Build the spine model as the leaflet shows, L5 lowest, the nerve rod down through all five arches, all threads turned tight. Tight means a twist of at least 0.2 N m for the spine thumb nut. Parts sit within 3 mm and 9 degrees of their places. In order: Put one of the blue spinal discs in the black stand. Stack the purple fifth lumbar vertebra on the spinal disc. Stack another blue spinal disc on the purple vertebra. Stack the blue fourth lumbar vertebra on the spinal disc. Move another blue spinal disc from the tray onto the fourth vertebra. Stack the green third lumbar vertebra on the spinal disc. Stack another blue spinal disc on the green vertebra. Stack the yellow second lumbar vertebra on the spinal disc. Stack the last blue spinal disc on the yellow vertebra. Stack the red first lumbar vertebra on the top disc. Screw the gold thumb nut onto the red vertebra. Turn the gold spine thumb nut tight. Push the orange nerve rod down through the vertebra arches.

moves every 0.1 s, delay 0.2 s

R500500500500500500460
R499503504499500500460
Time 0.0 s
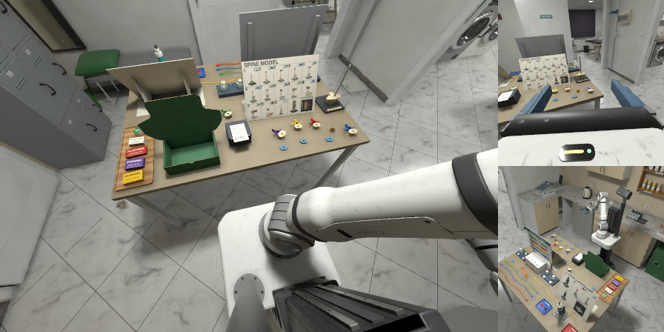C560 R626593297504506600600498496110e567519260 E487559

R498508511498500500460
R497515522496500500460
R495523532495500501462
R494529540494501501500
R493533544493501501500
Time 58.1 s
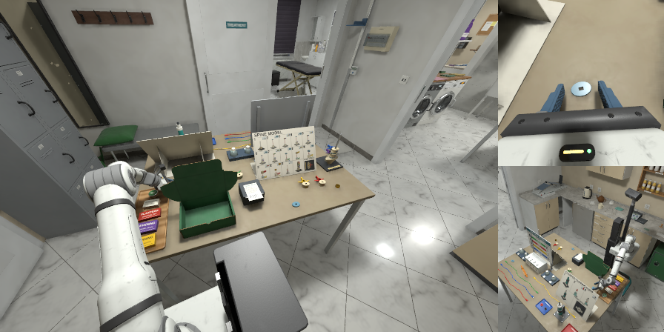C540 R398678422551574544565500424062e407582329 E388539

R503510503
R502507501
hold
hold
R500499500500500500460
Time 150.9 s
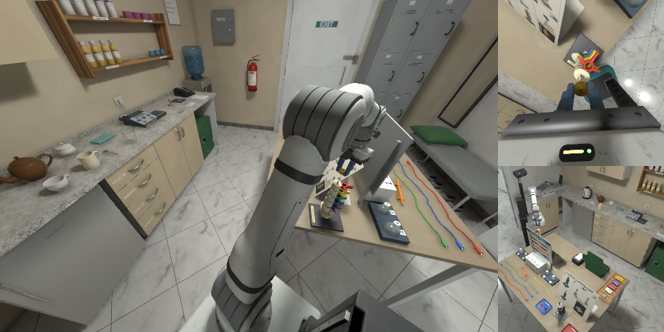C540 R593610373500600500549500413024e529528310 E448539

R501522498
R500523499
R500518499
R500513500
R500509500
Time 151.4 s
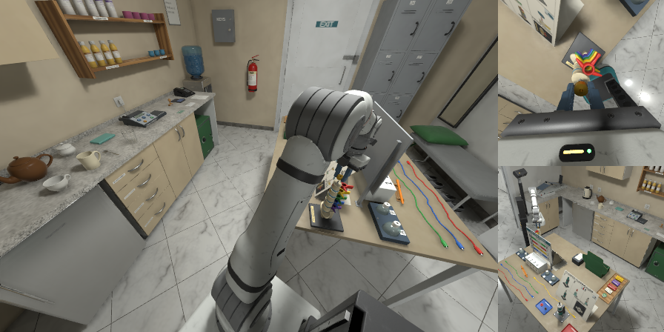C540 R593617372500600500549500413024e530529311 E448539

R500508500
hold
hold
R500501500500523500500
R500501500500546500500
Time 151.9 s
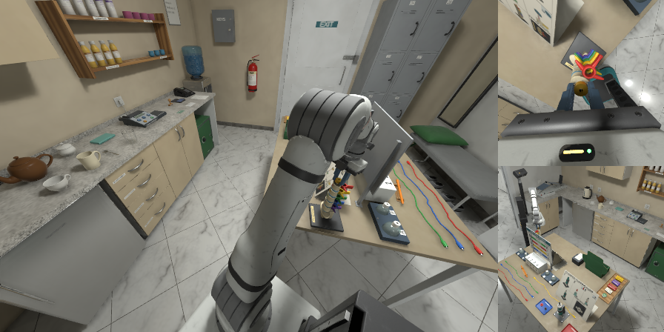C540 R594622372500600500549500413024e532530312 E448539

R500501500500559500500
R500501500500559500500
R500501500501560500500
R500501500501560500500
R500501500500560500500
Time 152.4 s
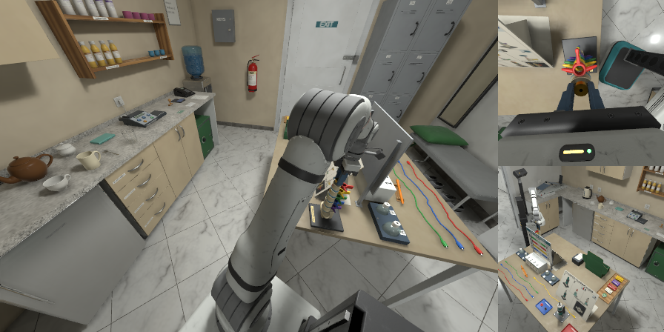C540 R594622372500600500481500402024e532530312 E448539

R500501500500560500500
R500501500500560500500
R500501500500560500500
R500501500500560500500
R500501500501560500500
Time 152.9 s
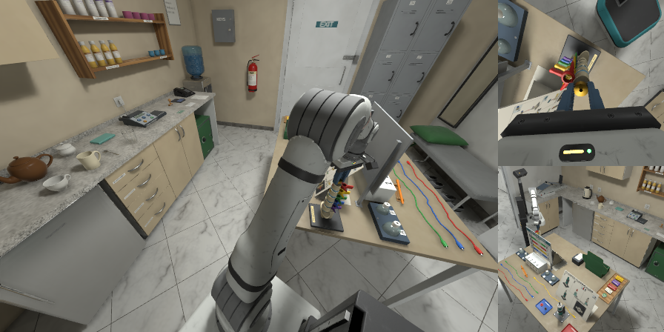C540 R594622372500600500406500466024e532530312 E448539

R500501500501560500500
R500501500500560500500
R500501500500559500500
R500501500500559500500
R500501500501560500500
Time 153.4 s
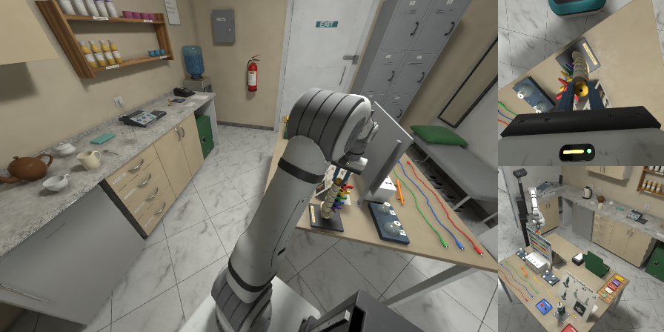C540 R594622372500600500430501571024e531530312 E448539

R500501500501560500500
R500501500501560500500
R499501500500559500500
R499501500501559500500
R499501500501559500500
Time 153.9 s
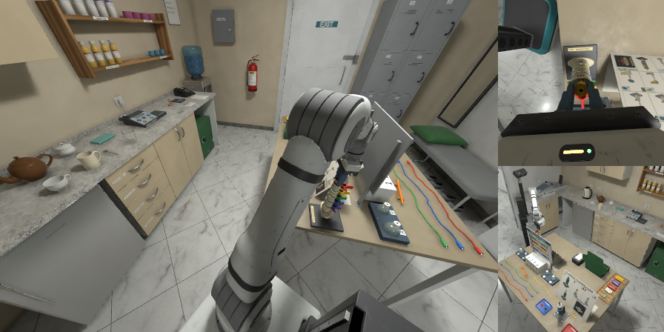C540 R594622372501600500525500597023e531530312 E448539

R499501500501560500500
R500501500501560500500
R500501500501559500500
R500501500501559500500
R500501500501559500500
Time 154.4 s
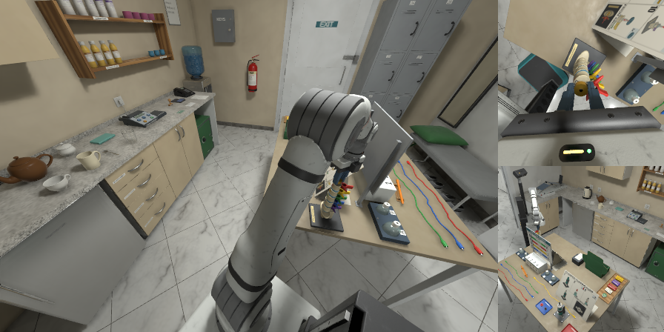C540 R593622372500600499593500538023e531530312 E448539

R500501500501556500500
R500501500500537500500
R500501500500516500500
hold
hold
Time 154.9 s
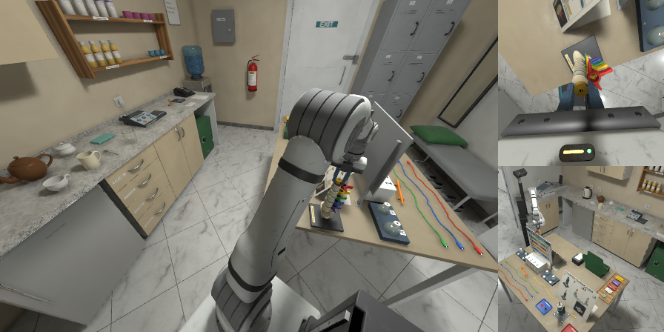C540 R594622372500600500586500449023e532530312 E448539

R500501500500499500513
hold
hold
hold
R499499500500496500500
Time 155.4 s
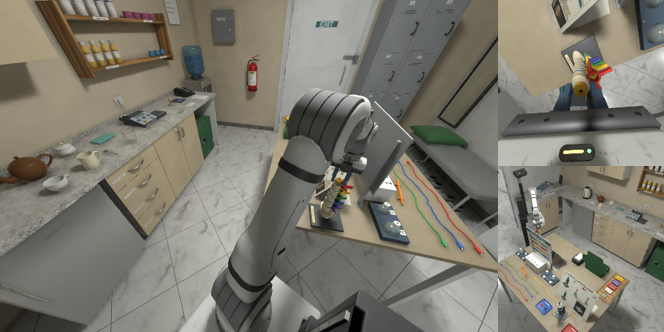C540 R594623372500600499585500447036e532530312 E448539

R500499500500477500500
R500500500500455500500
R500500500500442500500
R500500500500439500500
R500500500500439500500
